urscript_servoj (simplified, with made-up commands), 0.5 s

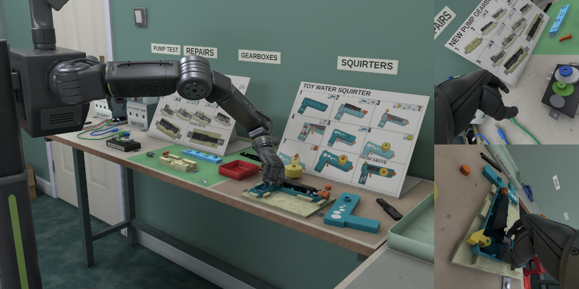R joints 98 35 -144 62 87 -80 116, 541 -460 821, -24 -9 -97, -4 -99 10, 1, tips 13 29 88, 16 49 89, 5 37 54, -9 35 48, -18 34 44. L joints 114 101 -117 135 70 -56 25, 395 338 937, 0 0 -100, -97 25 0, 20, tips 13 -17 104, 13 -62 105, 5 -37 62, -8 -34 55, -18 -33 50. Torso joints 678. Base. Camera -288 -1392 1323, 54 79 -29, 83 -56 -1
right: servoj([1.7087, 0.6073, -2.5194, 1.0777, 1.5163, -1.3981, 2.0313])
right: rq_move(250)
right: set_thumb([0.013, 0.029, 0.088])
right: set_index([0.016, 0.049, 0.089])
right: set_middle([0.005, 0.037, 0.054])
right: set_ring([-0.009, 0.035, 0.048])
right: set_little([-0.018, 0.034, 0.044])
left: servoj([1.9902, 1.7542, -2.0401, 2.3491, 1.2210, -0.9851, 0.4326])
left: rq_move(192)
left: set_thumb([0.013, -0.017, 0.104])
left: set_index([0.013, -0.062, 0.105])
left: set_middle([0.005, -0.037, 0.062])
left: set_ring([-0.008, -0.034, 0.055])
left: set_little([-0.018, -0.033, 0.050])
set_torso([0.678])
set_base([0.000, 0.000, 0.0000])

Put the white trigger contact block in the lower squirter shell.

right: servoj([1.7694, 0.6196, -2.5475, 1.1353, 1.5195, -1.4178, 2.0422])
right: rq_move(220)
right: set_thumb([0.015, 0.024, 0.090])
right: set_index([0.015, 0.050, 0.090])
right: set_middle([0.005, 0.036, 0.061])
right: set_ring([-0.009, 0.034, 0.055])
right: set_little([-0.018, 0.033, 0.049])
left: servoj([1.9904, 1.7560, -2.0396, 2.3505, 1.2210, -0.9858, 0.4322])
left: set_index([0.013, -0.061, 0.105])
left: set_little([-0.018, -0.033, 0.049])
set_base([0.000, 0.000, 0.0002])
